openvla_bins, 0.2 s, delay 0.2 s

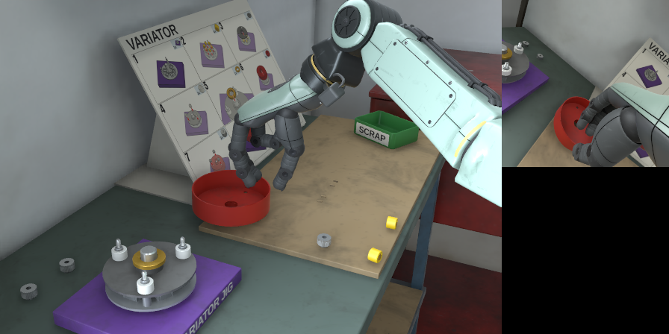R 23 13 875, -1 89 46, -91 -20 36, 23, tips 19 35 148, 31 77 150, 8 77 150, -13 48 80. Camera 1278, 0 -90 -43

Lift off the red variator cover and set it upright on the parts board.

128 128 128 128 128 128 53 128 128 128 128 128 128 128 128 128 128 128 128
